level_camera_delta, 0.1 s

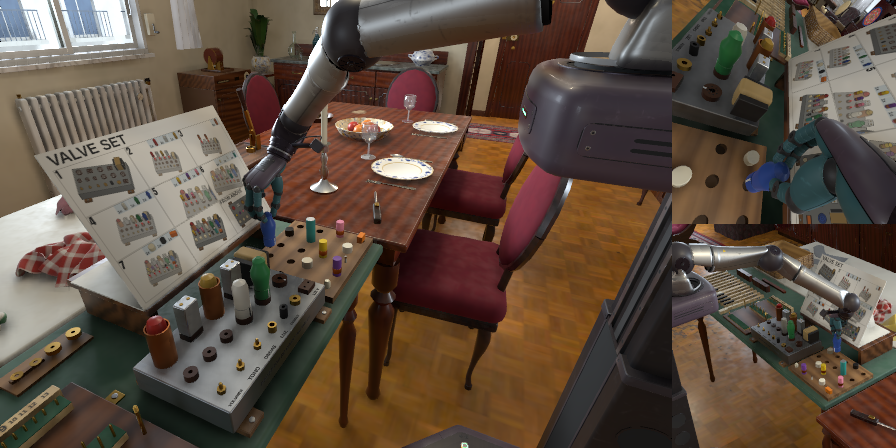R -156 421 795, 0 100 0, -69 0 -72, 16, tips 15 31 124, 23 62 126, 6 62 125, -10 40 59, -21 39 54. Base. Camera 558, 1 49 87, 100 -2 0

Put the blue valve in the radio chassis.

R508450468500500500485t501513496i499493497m500494497r500501498l500501499
